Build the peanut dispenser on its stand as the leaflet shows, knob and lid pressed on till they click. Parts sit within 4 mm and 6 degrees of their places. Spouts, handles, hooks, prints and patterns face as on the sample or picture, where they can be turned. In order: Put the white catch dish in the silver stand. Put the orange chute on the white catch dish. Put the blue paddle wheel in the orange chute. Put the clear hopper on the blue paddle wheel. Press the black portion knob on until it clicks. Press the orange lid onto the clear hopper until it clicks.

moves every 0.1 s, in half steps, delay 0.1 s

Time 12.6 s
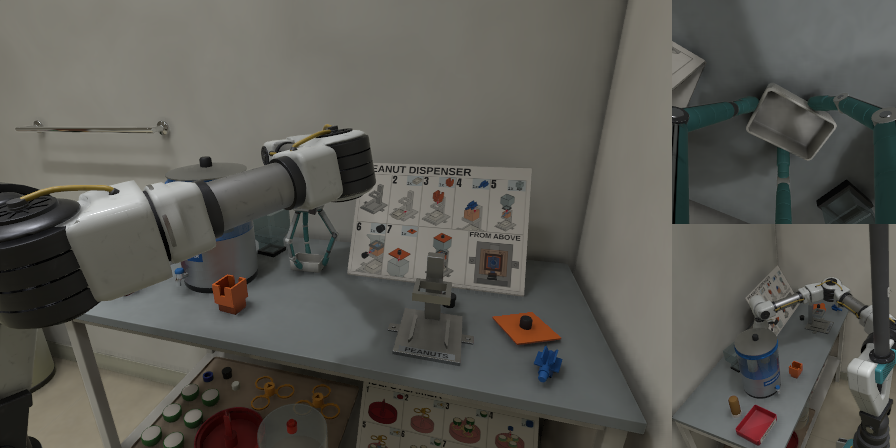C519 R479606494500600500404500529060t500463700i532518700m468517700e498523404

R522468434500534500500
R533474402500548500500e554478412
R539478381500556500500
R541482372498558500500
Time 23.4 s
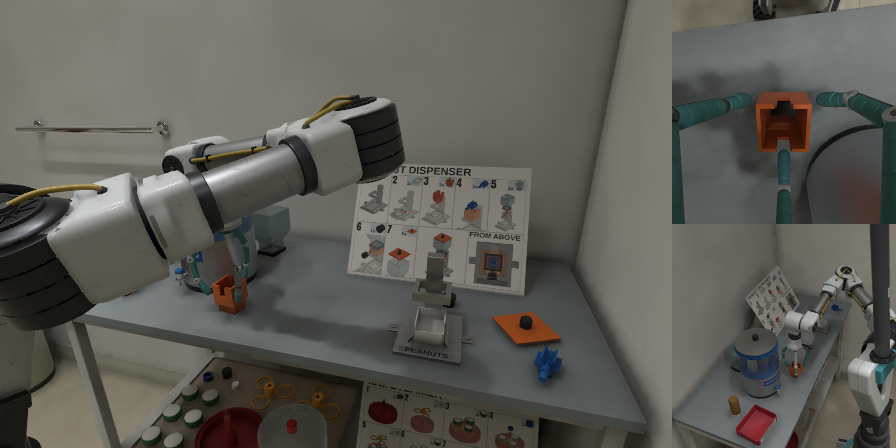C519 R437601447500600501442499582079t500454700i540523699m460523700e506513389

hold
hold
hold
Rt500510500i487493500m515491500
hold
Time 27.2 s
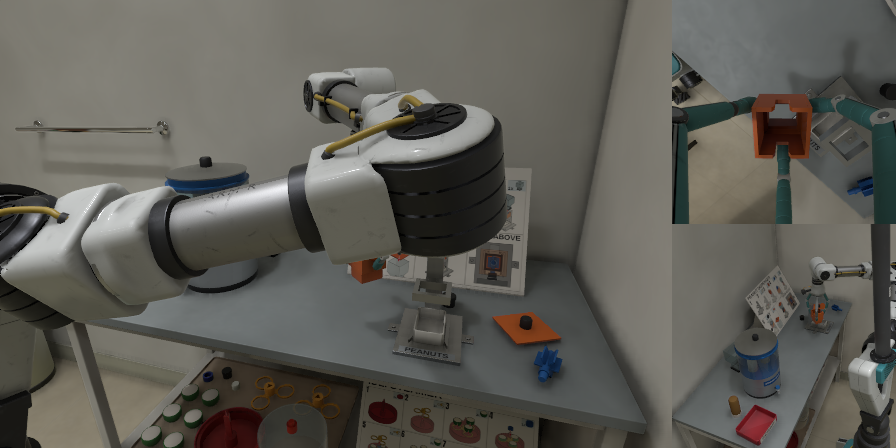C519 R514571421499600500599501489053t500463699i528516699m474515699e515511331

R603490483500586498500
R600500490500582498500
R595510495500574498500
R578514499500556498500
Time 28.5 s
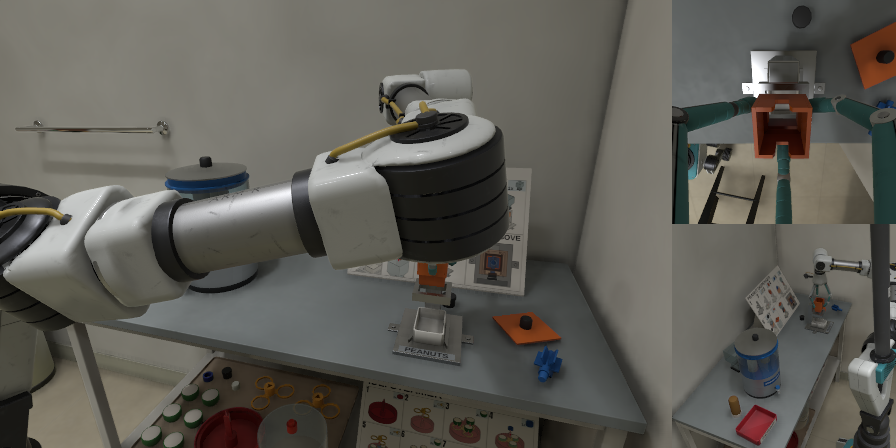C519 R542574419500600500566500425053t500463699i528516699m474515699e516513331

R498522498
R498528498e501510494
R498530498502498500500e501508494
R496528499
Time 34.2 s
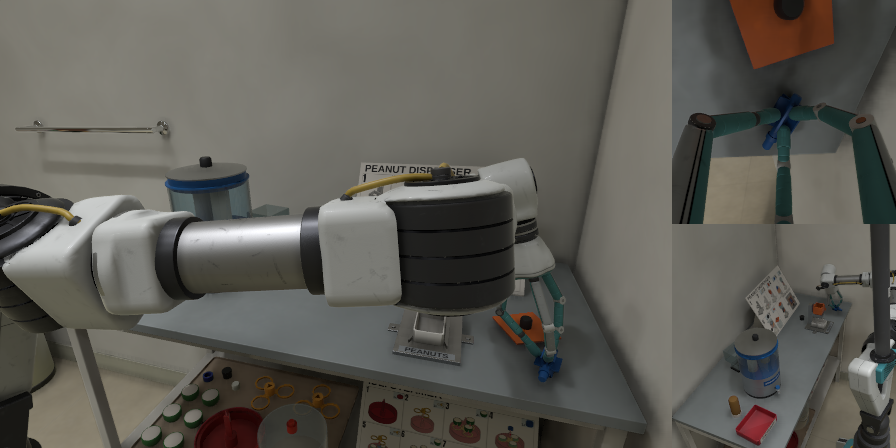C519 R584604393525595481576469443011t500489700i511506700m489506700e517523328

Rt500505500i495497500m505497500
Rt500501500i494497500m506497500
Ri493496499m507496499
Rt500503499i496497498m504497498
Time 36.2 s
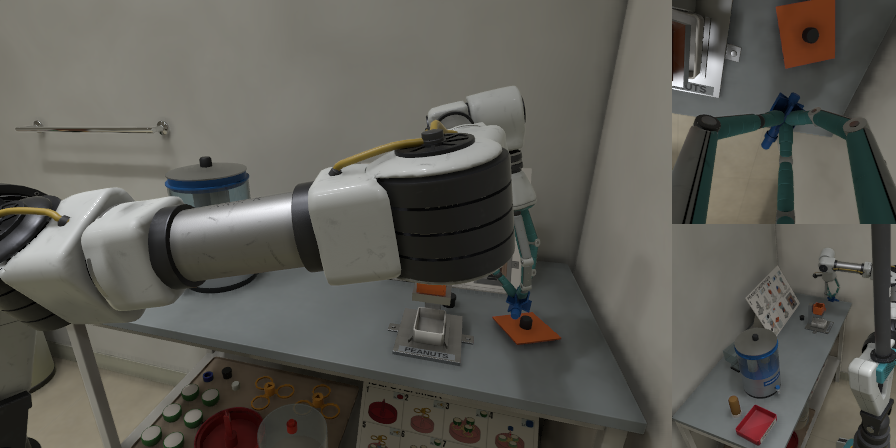C519 R571577401517598488584479450000t500494699i504505699m496505699e516516328

R411412551511476520500e496468519
R408428554511474522500e496474519
R408454554511476520500e497482515
R411478551510482516500e498490511
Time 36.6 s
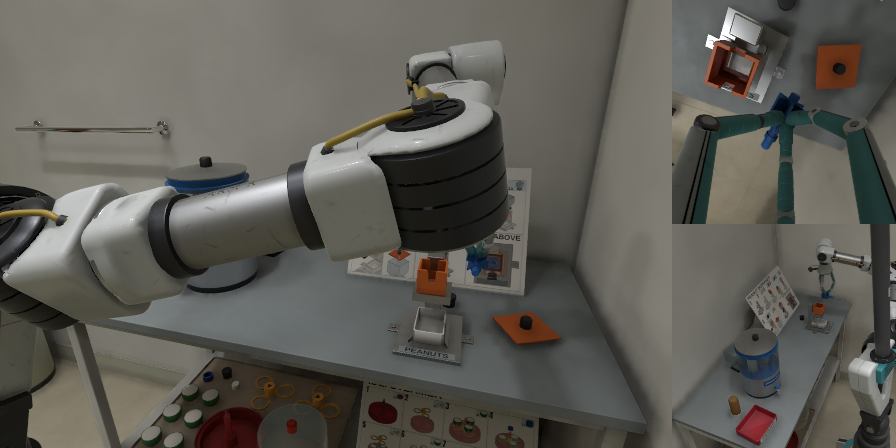C519 R555563411507600495592492461000t500494699i504505699m496505699e515510331

R425496542507488511500
R444504531506494507500
R467506518
hold
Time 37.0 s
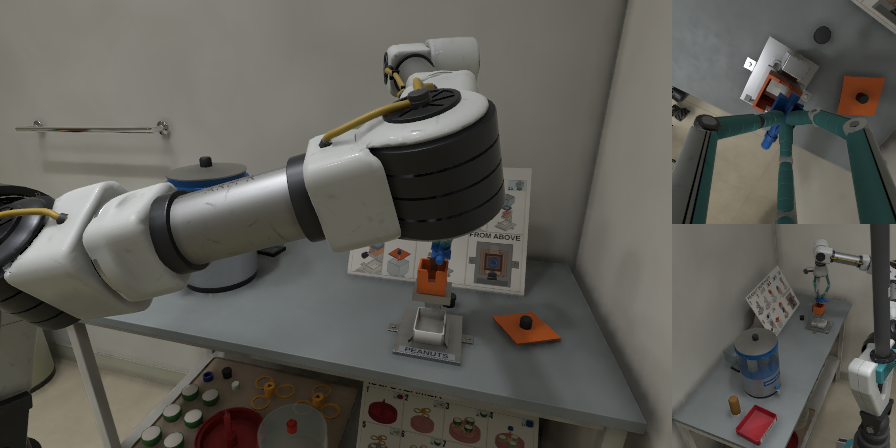C519 R543563418501600500595499468000t500494699i504505699m496505699e515509332

R494498499500500502500
R496498499
hold
hold
hold
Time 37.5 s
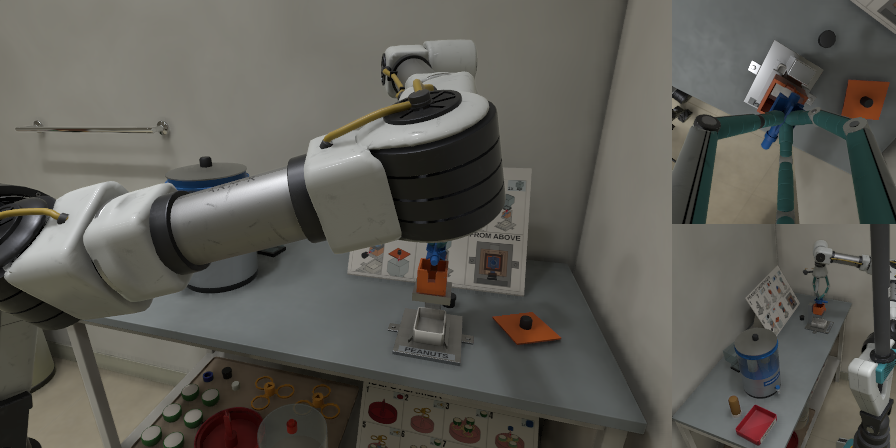C519 R542563419500600500595500468000t500494699i504505699m496505699e515509333

R494502499
R492508502
R492518502
R494528501500502500500
R496534499
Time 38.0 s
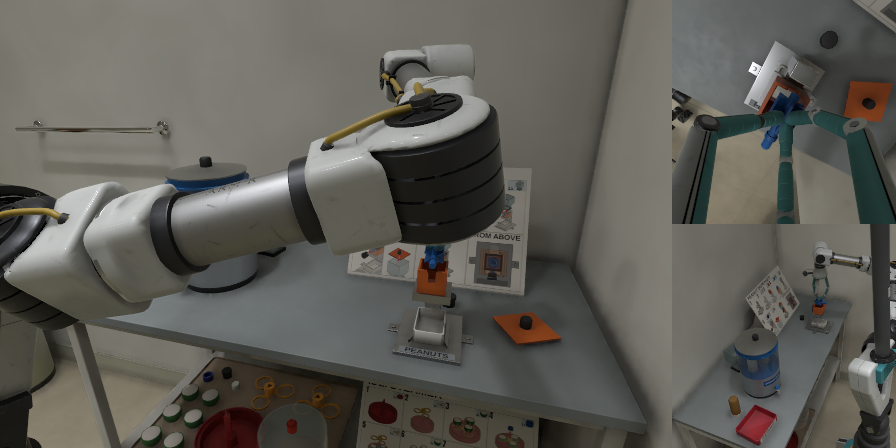C519 R542565419500600500595500468000t500494699i504505699m496505699e515510332

R496536499
R496534499
R496532499
R498524498
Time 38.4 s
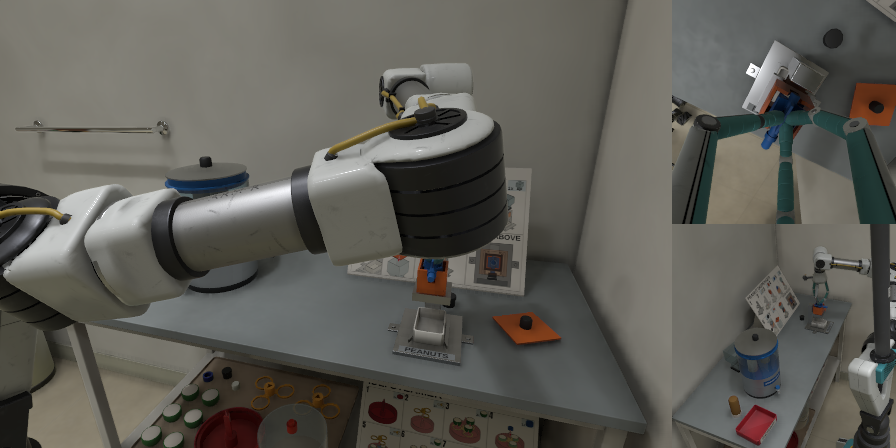C519 R541572419499600500594500467000t500494699i504505699m496505699e516512332

R498514498
hold
hold
hold
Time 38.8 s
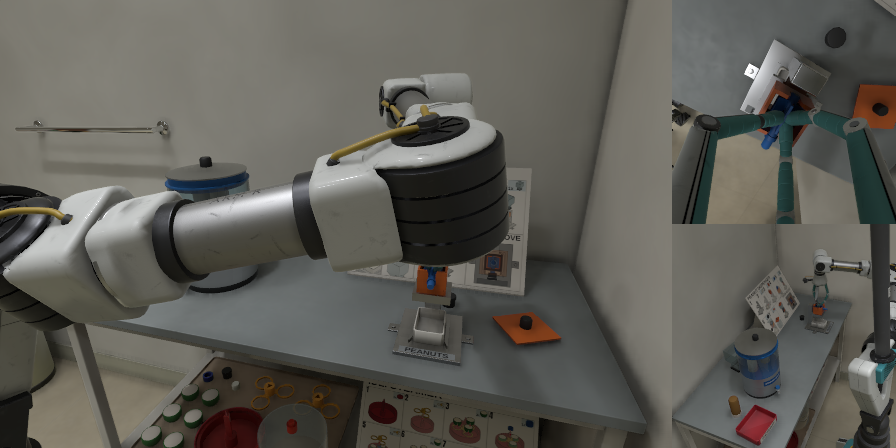C519 R541575419500600500594500467000t500494699i504505699m496505699e516514331

Rt500492501i505503500m495503500
hold
Ri505503499m495503499
Rt500496500i503501500m497501500
Rt500498501i500499501m500499501
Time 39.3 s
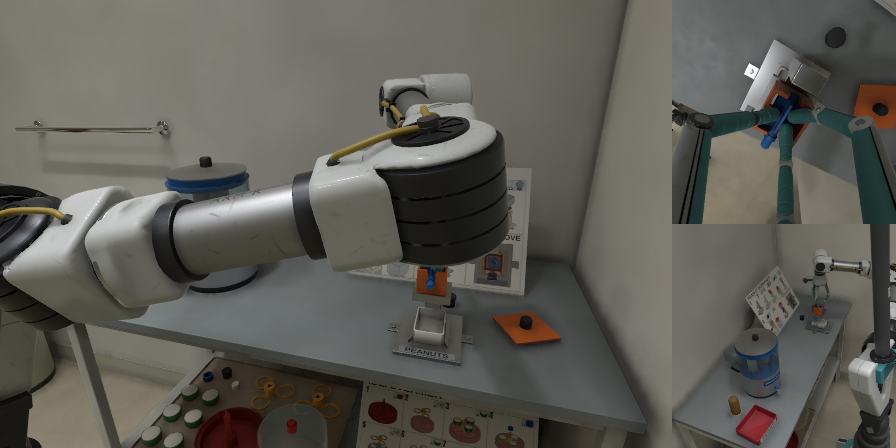C519 R541575419500600500594500467011t500488699i509507699m492507698e516514331

Rt500500501
R496498501t500501501
Rt500502500
hold
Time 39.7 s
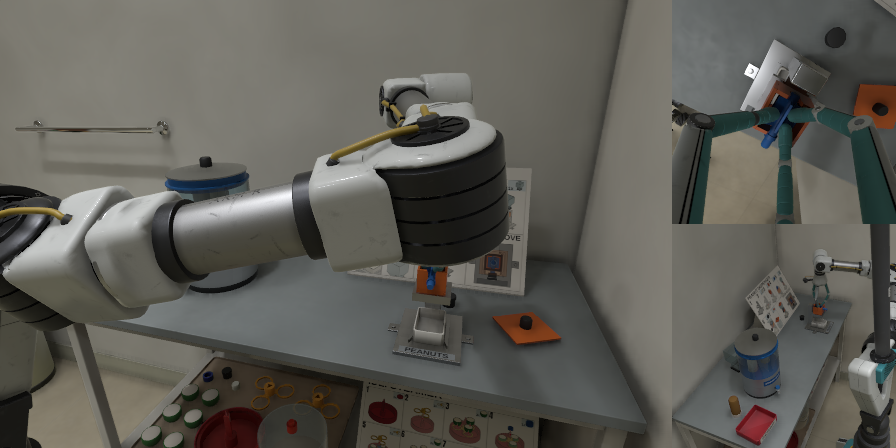C519 R541575419499600500594500467010t500488700i509506700m491507699e516514331

hold
R498484498t500498500i503500500m497500500
R496472501t500492500i509503500m491503500
R492460508t500487500i513506500m487506500e496480511
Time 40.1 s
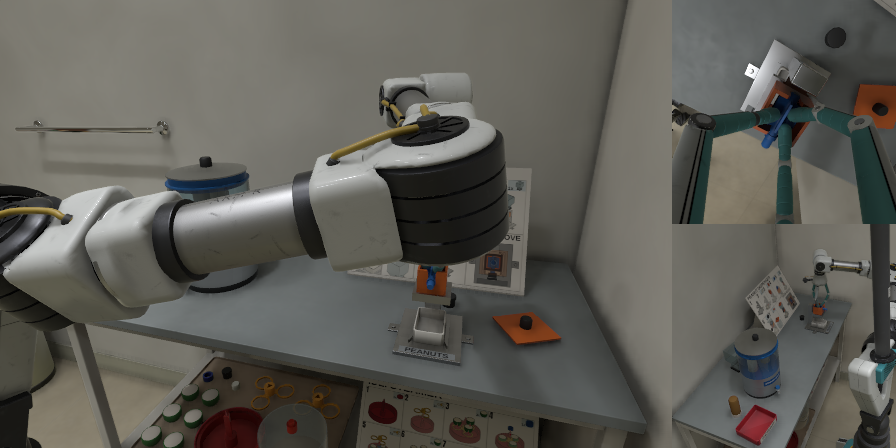C519 R541574419499600500594500467012t500487700i510506700m490507699e516513331

R482460519500498498500t500485500i514508500m486508500
R463462545500496498500t500484500i514508500m486508500
R443466572500494500500t500484500i514509500m486508500
R427472592500492500500t500484500i514509500m486508500
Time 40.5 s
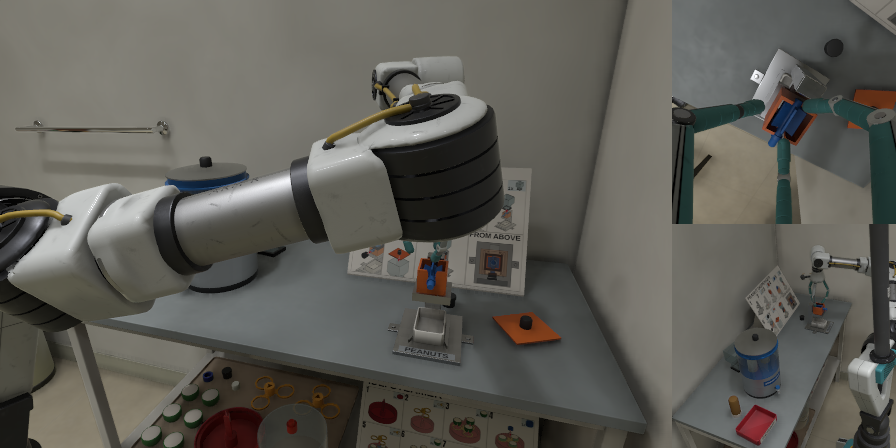C519 R538568424500600500595500468053t500467700i529516700m472516700e515510334

R418480601500492500500t500484500i515509500m485509500
R417486603500492500500t500483500i515508500m485509500e490470591
R415490603500492500500t500483500i515508500m485509500e484468592
R415494603500490500500t500486500i512507500m488507500
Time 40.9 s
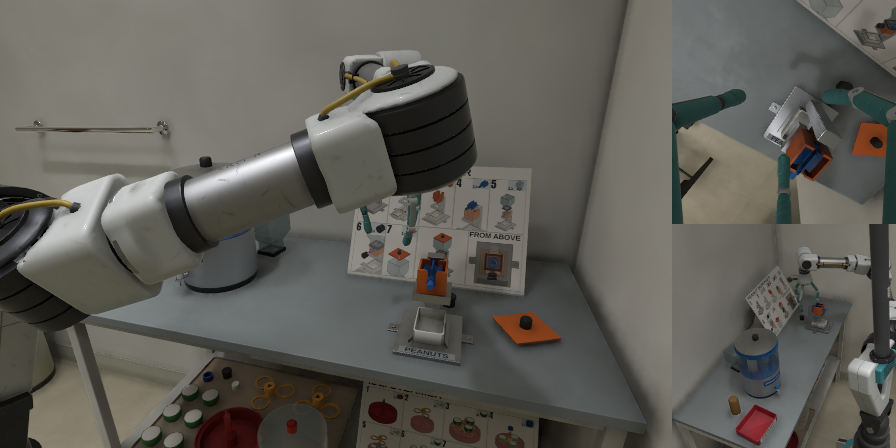C519 R525565441500600499596500473098t500444700i548527700m452528700e514504349

R415496605500490500500
R415500605502490500500
R415500603502492500500e470488601
R412502602502492500500e463488601
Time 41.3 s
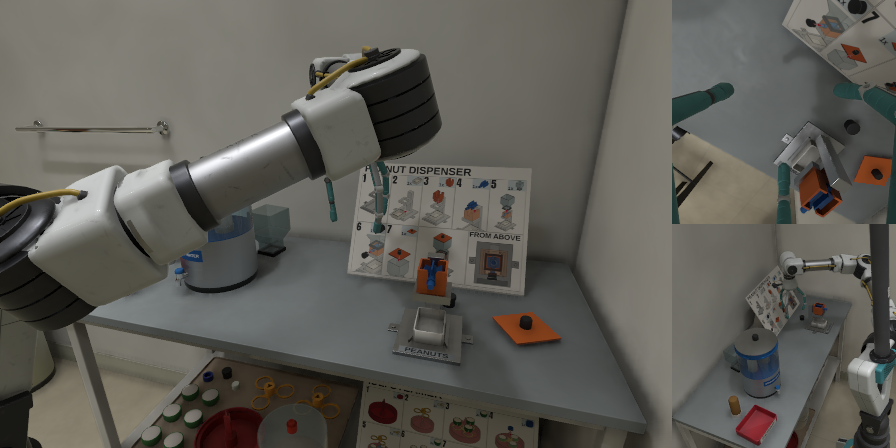C519 R511565459500600499598500478119t500433700i557533700m443533700e510499366

R413502604502490500500
R415504603502490500500
R415504603502490500500
R414506601500490500500e439504604
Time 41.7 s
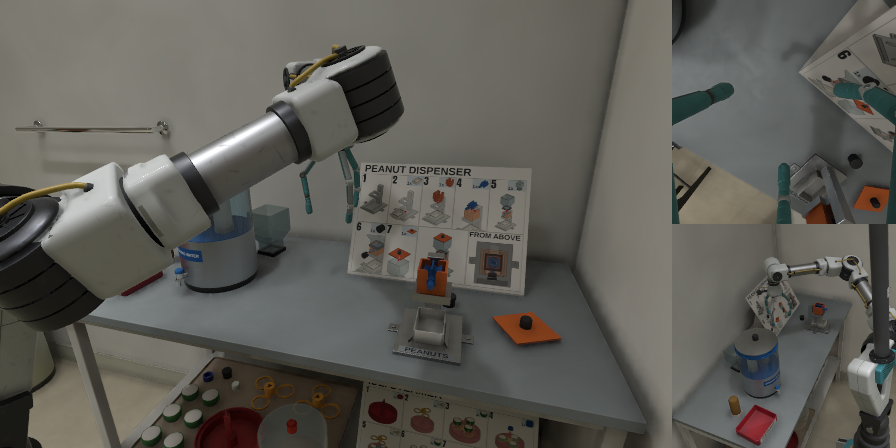C519 R496566478500600499599499484119t500433700i557533700m443533700e503497384

R412506600500490500500
R410506600502490500500
R410506600502490500500
R411506598502492500500
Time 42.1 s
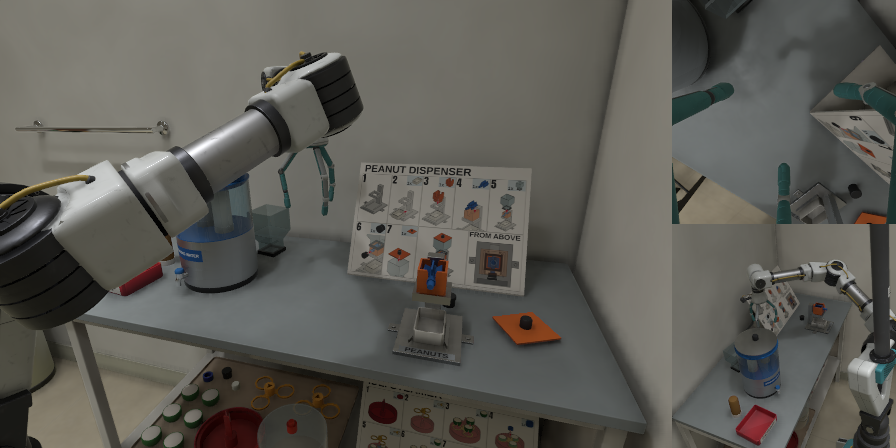C519 R482567495500600499599499490119t500433700i557533700m443533700e492498402

R409504596502492500500e403520598
R406506593502492500500e393522596
R403506590502492500500e385528590
R404510581e381534582
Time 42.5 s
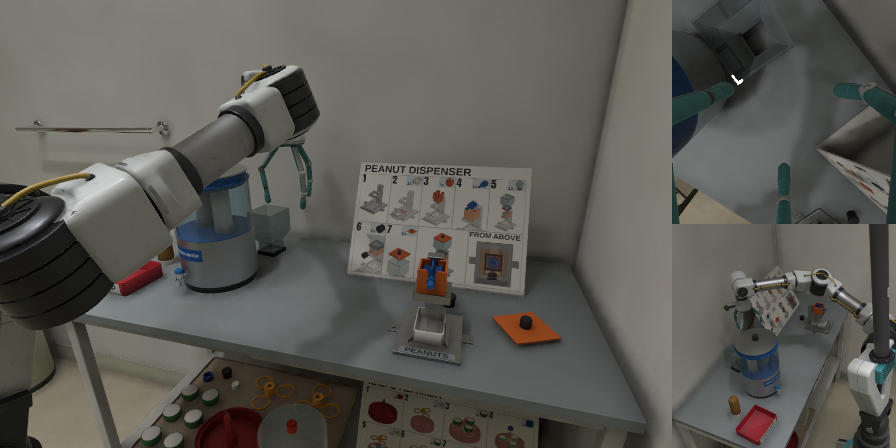C519 R466568512500600499600500495119t500433700i557533700m443533700e476501419

R407512570502496500500e379536574
R424510552
R442508534
R467504516502498498500
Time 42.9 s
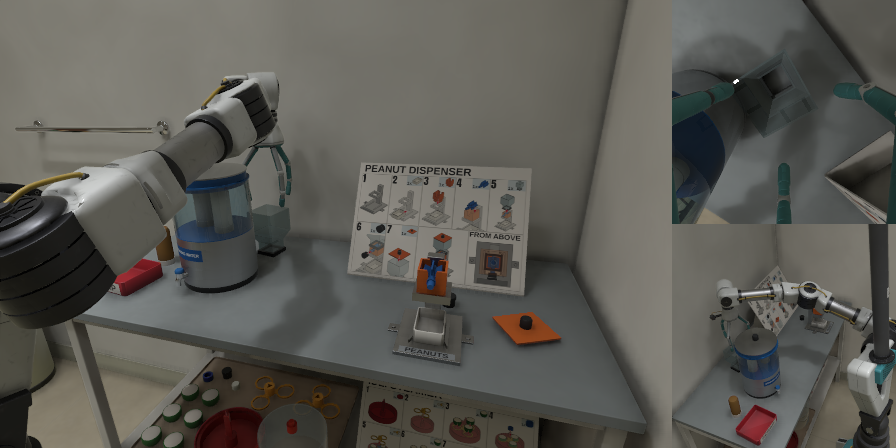C519 R452570524500600500600500497119t500433700i557533700m443533700e456506431

hold
hold
R497498497500500500500
hold
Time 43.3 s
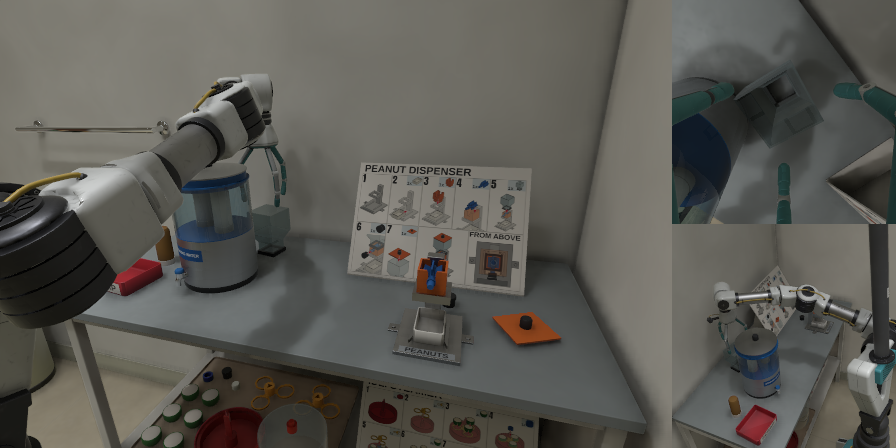C519 R449571526501600500600499498119t500433700i557533700m443533700e451507433

hold
hold
R495506495
R492514494
R492530492
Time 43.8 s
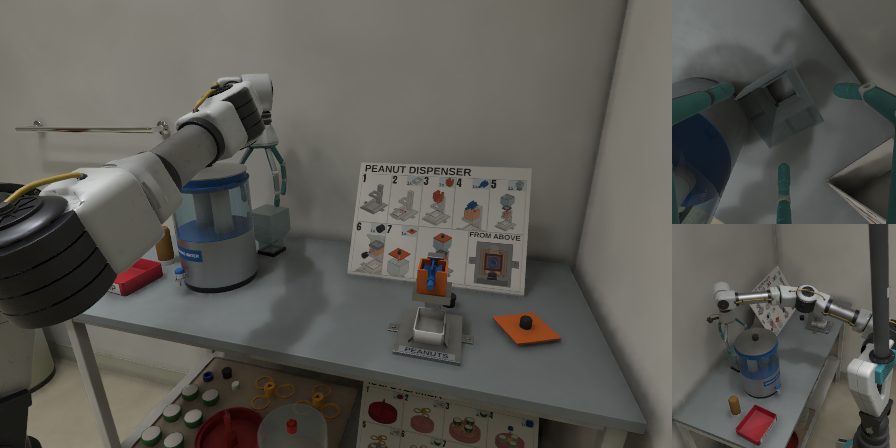C519 R449571526501600500600499498119t500433700i557533700m443533700e451508433

R494544493500498502500
R495550495
R497546497
R495534497
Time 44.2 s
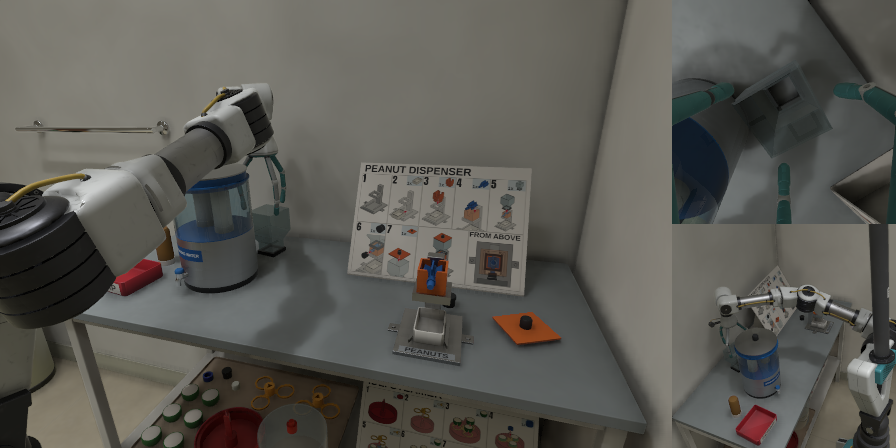C519 R448578525500600500600500498119t500433700i557533700m443533700e455510433

R495520497
hold
hold
hold
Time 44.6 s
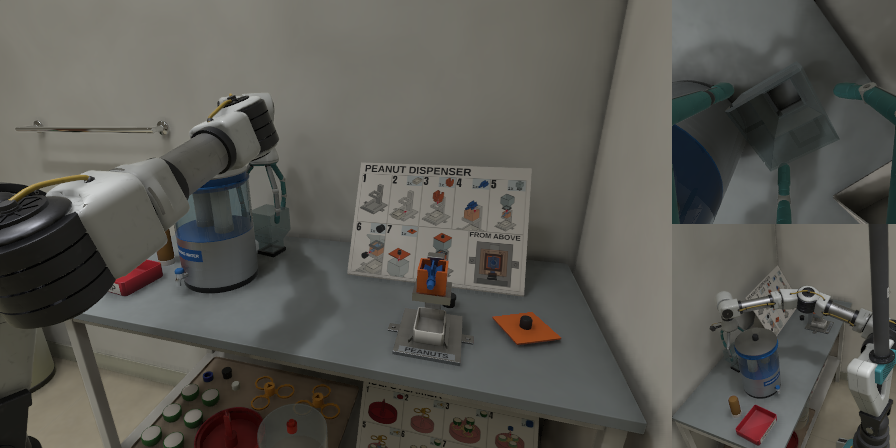C519 R448583525500600500600500499119t500433700i557533700m443533700e457512433

Rt500511500i489494500m511494500
Rt500513500i482489500m514492500
hold
Rm507496500
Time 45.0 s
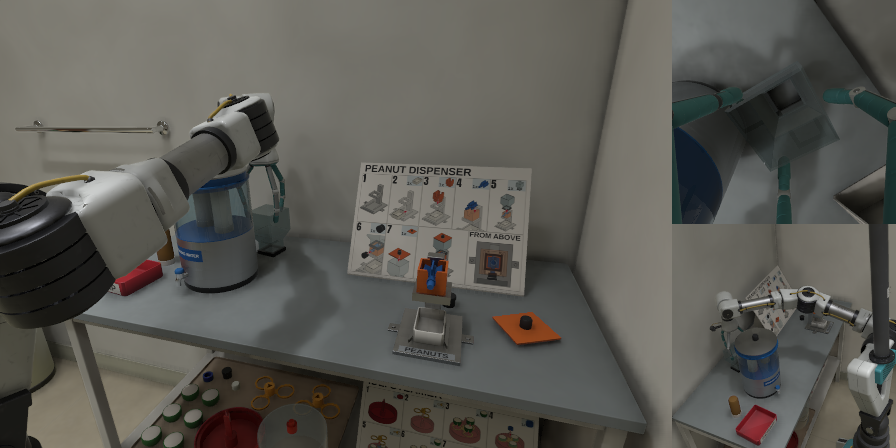C519 R448583525500600500600500499094t500444700i543525700m453528700e457512433

Rt500505499i494497499m510493499
Rt500507498i491496499m514490498
Rt500509498i488495499m516488498
Rt500511498i485494498m518487497
Rt500514500i483493498m520486498
Rt500516501i481493497
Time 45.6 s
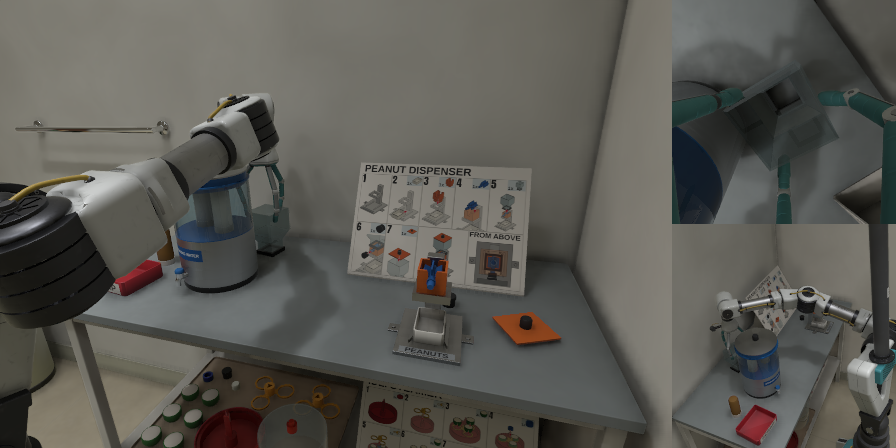C519 R448583525500600500600500499091t500444698i541523700m455526699e457512433

hold
hold
hold
R497484497
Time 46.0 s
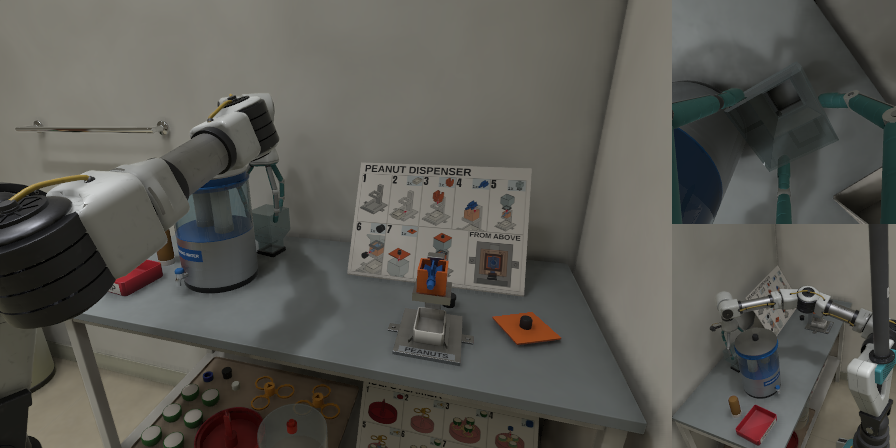C519 R448583525500600500600500499090t500446700i540525699m454527700e457512433

R499470496e486490503
R510456490e495478497
R526454480500498500500
R557452460
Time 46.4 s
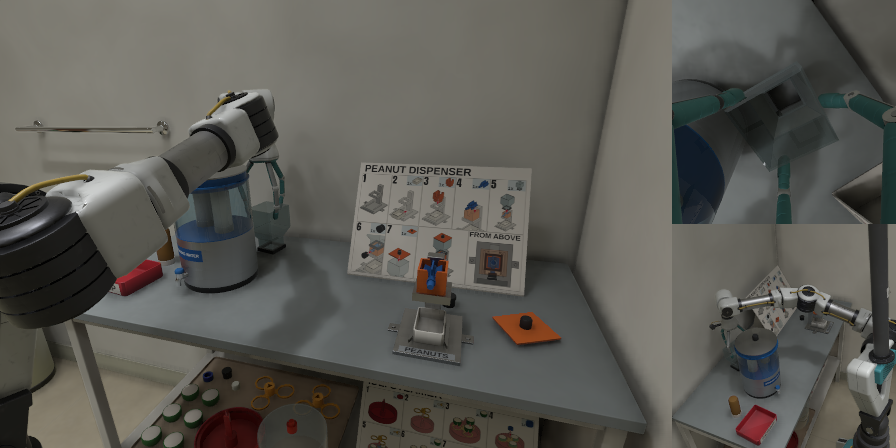C519 R449579525500600500600500499090t500446700i539525699m454527700e457510432

R583454442500496500500
R598454426500496500500e596468435
R600456418500494500500e598472426
R597458414500494500500e591472422
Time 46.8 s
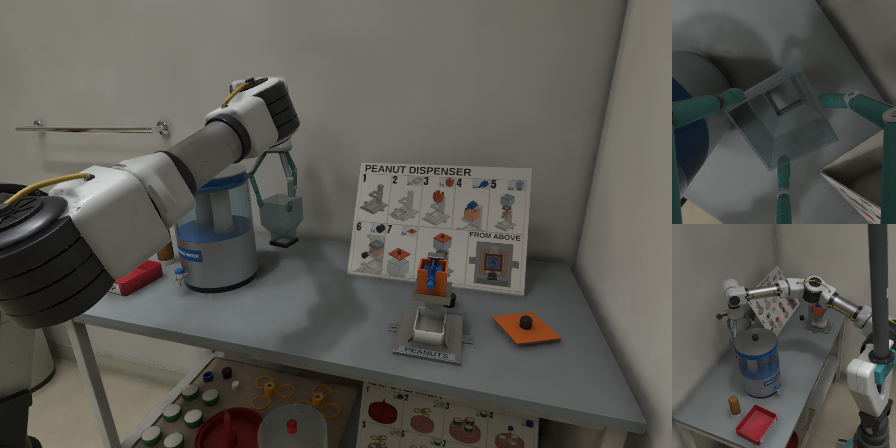C519 R461572517500600500600500501090t500446700i539525699m454527700e470504424

R597458410500494500500e585478423
R594456409500494500500e576478421
R589456406e573482416
R585454403498494500500e565484414
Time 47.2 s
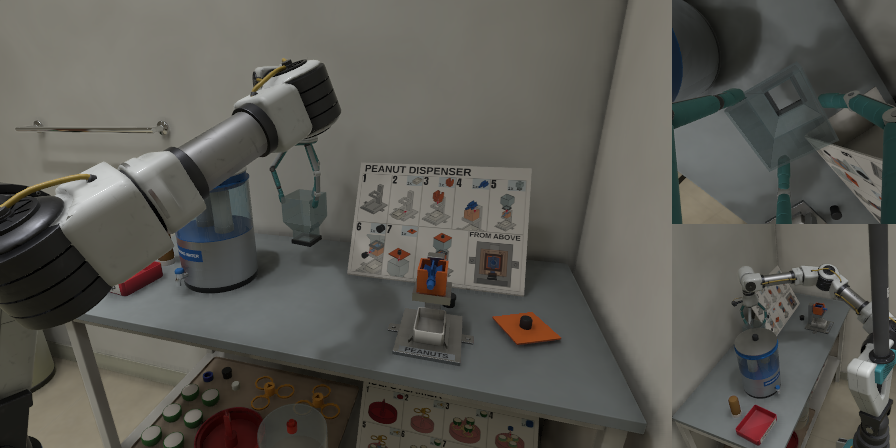C519 R479565502500600501600500504090t500446700i539525699m454527700e486499409

R582454399498494500500e560486413
R579452398498494498500
R577450396500494498500
R575448395500494498500
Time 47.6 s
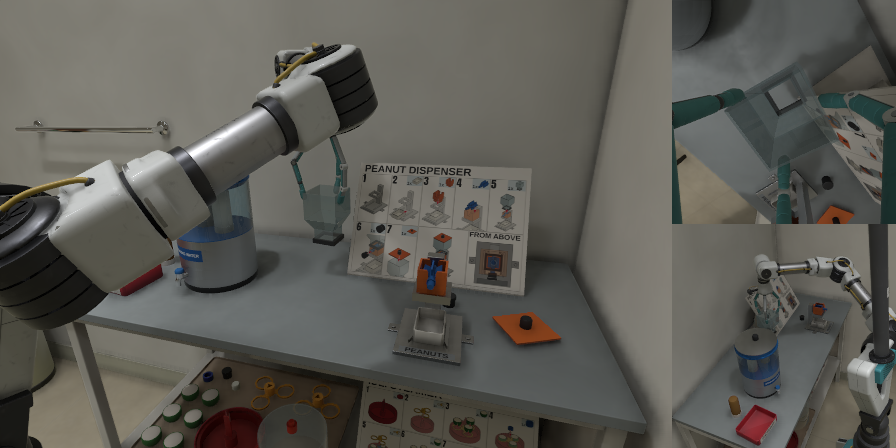C519 R494558485500600500600500508090t500446700i539525699m454527700e497496392

R573446395500494500500e540494407
R568446394498494500500e533494409
R566444395498492500500e528496414
R566446395498492500500e525500419
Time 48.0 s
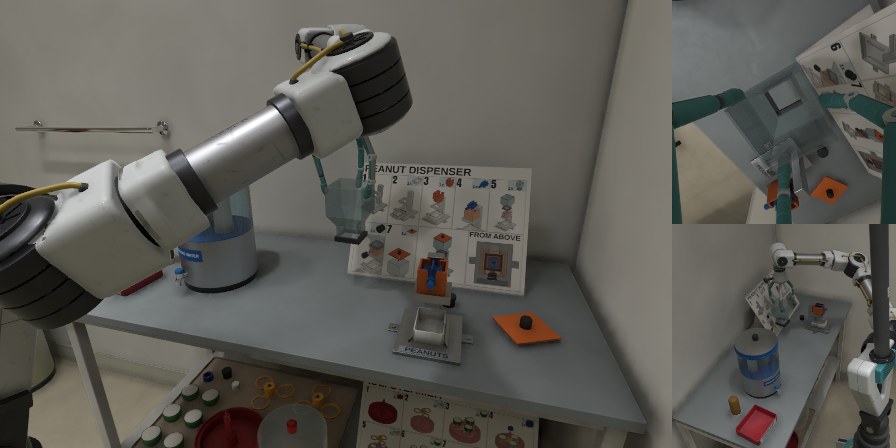C519 R507550467500600501599500511090t500446700i539525699m454527700e505494375

R568446394498492500500e522506417
R570450392e520510417
R570456392500494498500e518514418
R574466391500494498500e512506417
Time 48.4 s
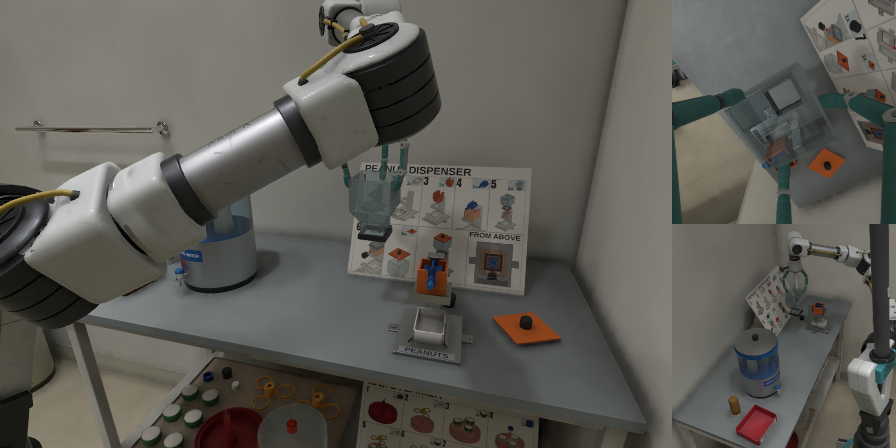C519 R519541448499600500599500516090t500446700i539525699m454527700e509494360

R576478393e508506418
R575494397498496500500e507514424
R569508406e509526432
R555518426e508528447
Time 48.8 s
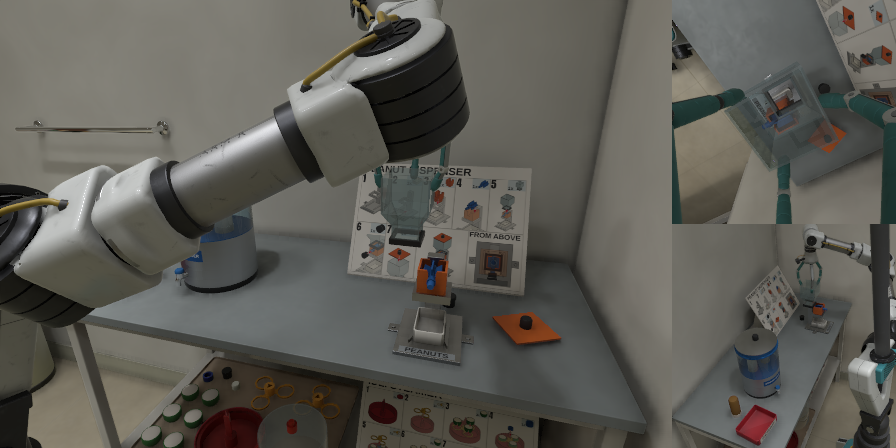C519 R533538430500600501598500519090t500446700i539525699m454527700e511496345

R539518446
R520510469
hold
hold
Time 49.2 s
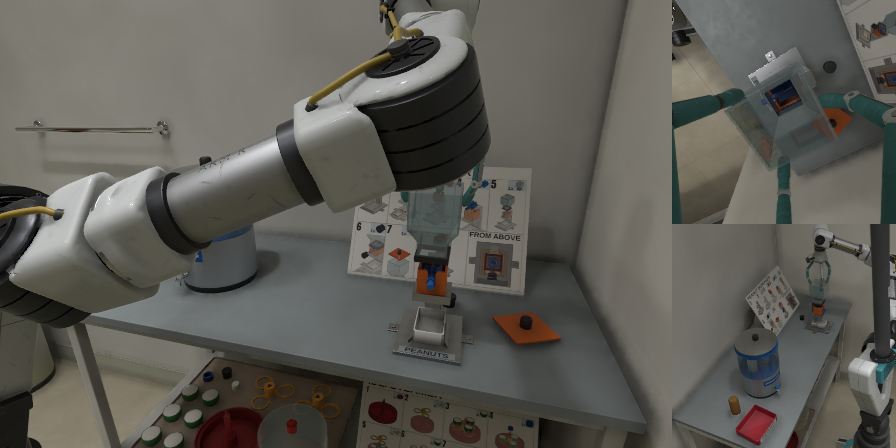C519 R542541419499600500598501519090t500446700i539525699m454527700e512500337

R496496499
hold
hold
R494498501500498498500
R495502503
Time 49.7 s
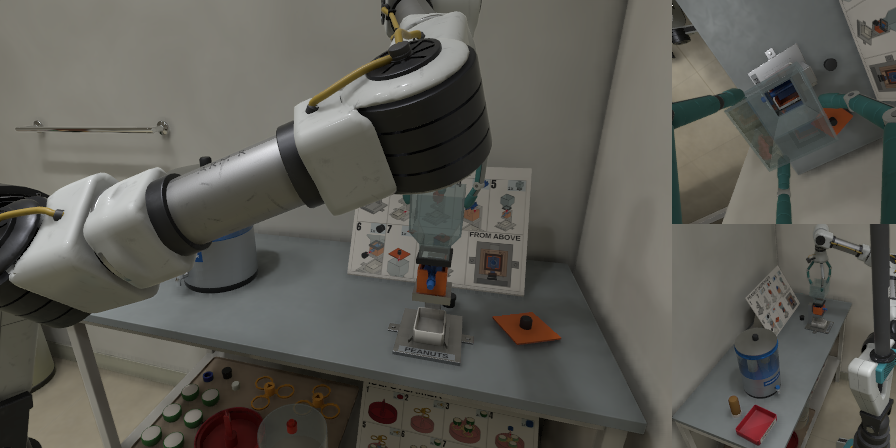C519 R542542419500600500598500519090t500446700i539525699m454527700e513500337

R495510503500496500500
R494516501
R494518501500498500500
R496518499
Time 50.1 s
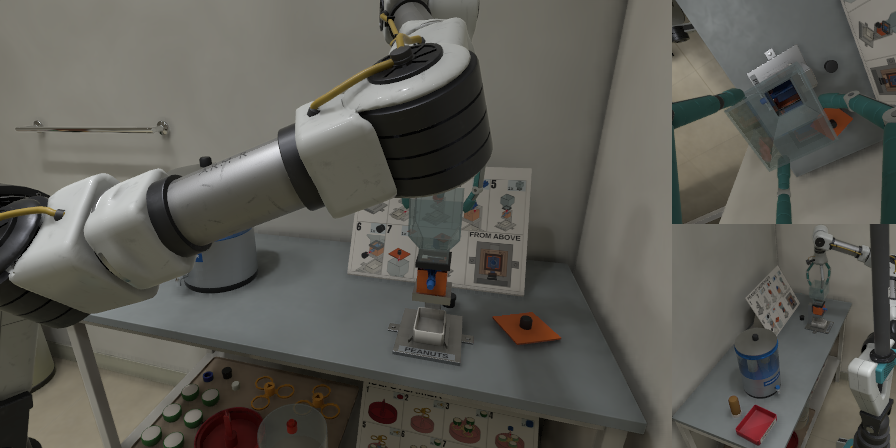C519 R542544419500600500598500521090t500446700i539525699m454527700e513501337

R496512501
hold
R496500499
R496496499
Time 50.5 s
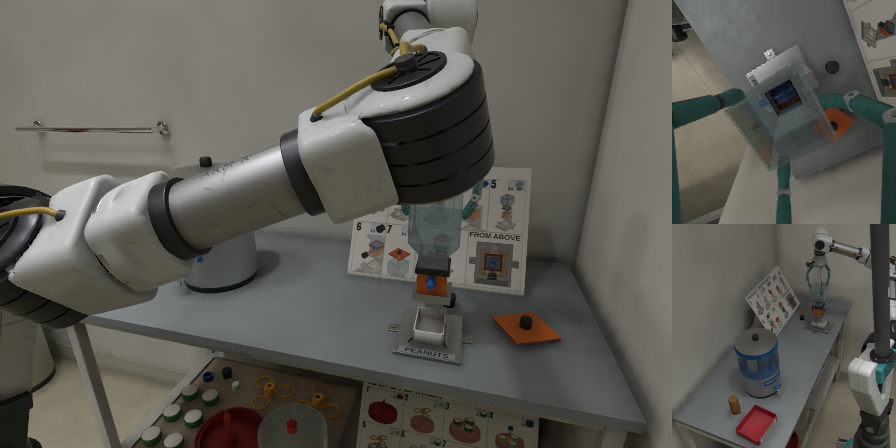C519 R541547420500600500598500521090t500446700i539525699m454527700e513502336

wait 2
Rt500479499i520512500m482511499
Rt500474498i522513499m478513498
Rt500474497i522513498m478513497
R498500498t500488499i517508498m487508498
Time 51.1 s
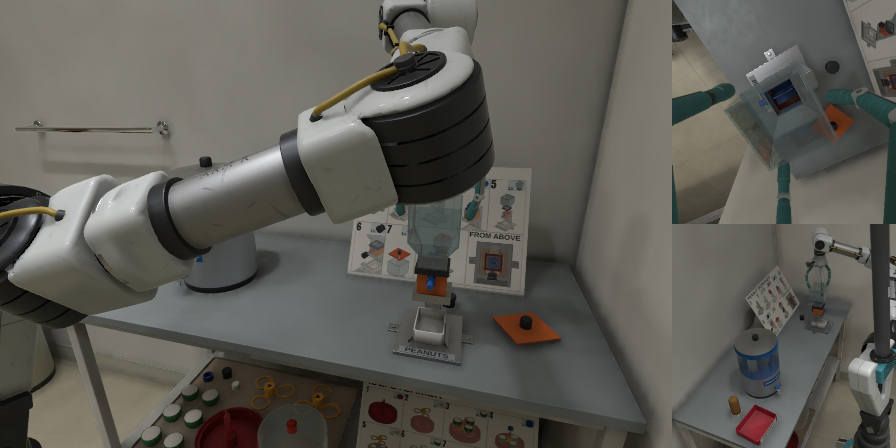C519 R541547419500600500598500521124t500428699i554533700m440535699e513502336

Rt500501501i508503500m498501501
Rt500506502i502500501m503498502
Ri498498501
R496496499t500503501i498498501m503498501
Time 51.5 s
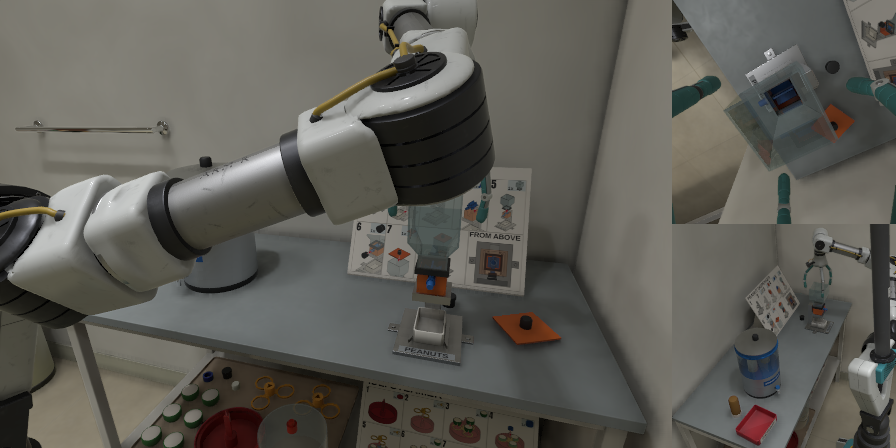C519 R542547419500600500598500521146t500421699i568540699m431540699e513502336

hold
hold
hold
R496482499t500502500i498499500m502499500
R496466501t500507500i493496500m507496500
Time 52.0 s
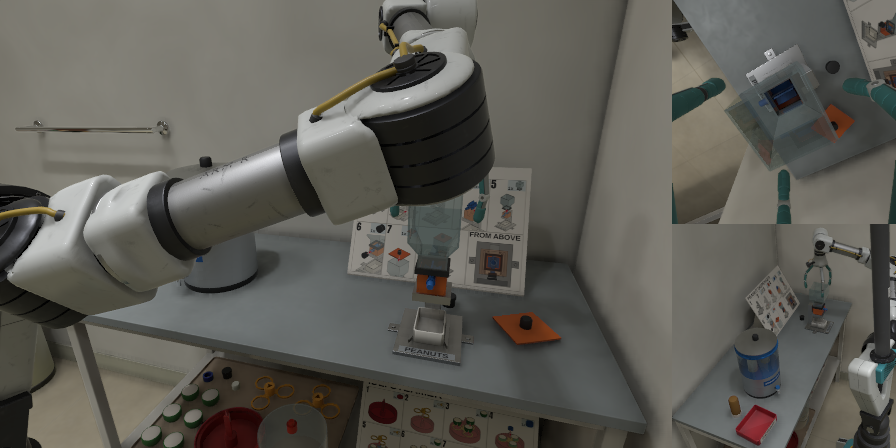C519 R541547419500600500598500521140t500424700i566538700m434538700e513502336

R496452501t500511500i490494500m510494500
R500448508t500511500i490494500m510494500
R510452535500504500500t500511500i490494500m510494500
R523460567500506500500t500511500i490494500m510494500e486464581
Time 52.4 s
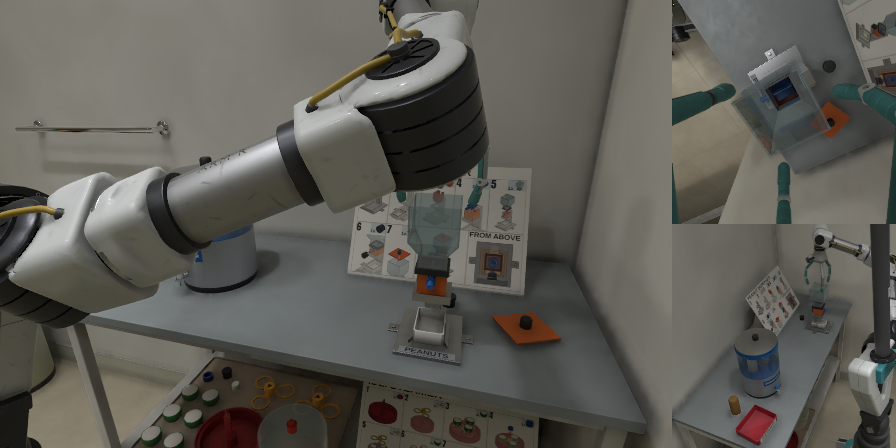C519 R542539420500600500598500521113t500437700i554531699m445531700e513500338

R533474591500510500500t500511500i490494500m510494500e482462609
R537488600500514498500t500511500i490494500m510494500
R537508590500516498500t500512500i490494500m510494500
R535530572500516498500t500512500i490494500m510494500
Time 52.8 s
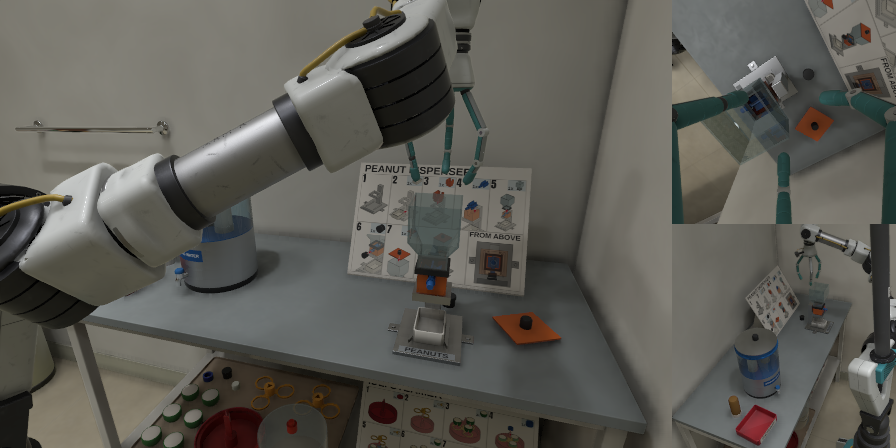C519 R548536435499600499599501515083t500452700i541524699m458524700e510493355

R532560550502514498500t500512500i490494500m511494500
R527586531502514498500t500512500i490494500m511494500
R522606516502514498500t500505499i495497499m505497499e519548502
R516618507502512500500t500517495i479488494m521488494e523550493
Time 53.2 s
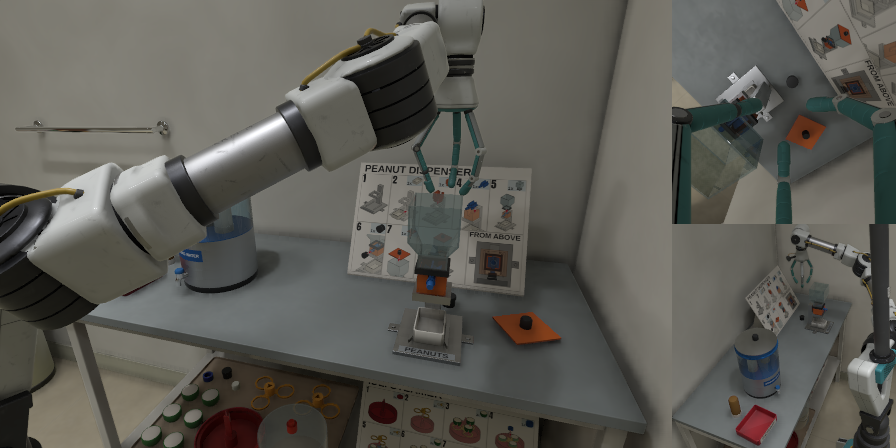C519 R554547444500600499600500506052t500468700i528516700m472516700e509496366

R511624502502510500500t500503500i497498500m503498500e524552486
R506626501t500511498i487493497m513493497e521552485
R506628501502506500500t500494502i508504503m492505503
R504626501i506504502
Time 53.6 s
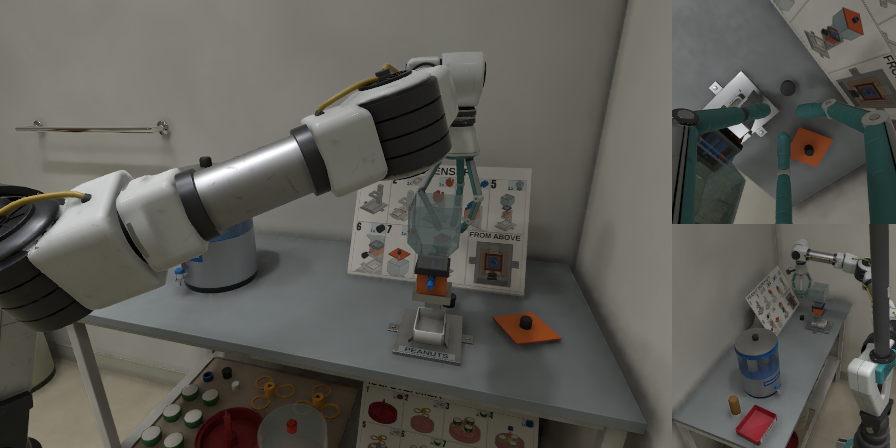C519 R556569445500600500600500500025t500479697i516509697m484509697e513505364

R504622499
R504614501500502500500
R504596499e506538509
R502574500
